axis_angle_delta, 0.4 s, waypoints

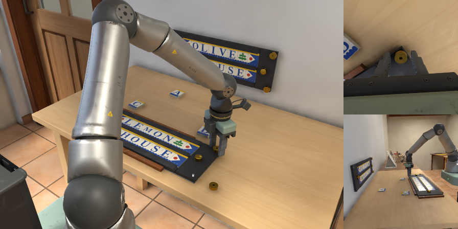R 519 -18 890, 0 0 -100, -47 -88 0, 42. Base. Camera -206 -361 1512, 69 50 -53, 59 -81 0

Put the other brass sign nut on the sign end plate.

position: -0.1 0.0 1.8; rotation: -0.48 0.84 -0.24 0.3; gripper: 4.3
base: 0.0 0.0 0.0
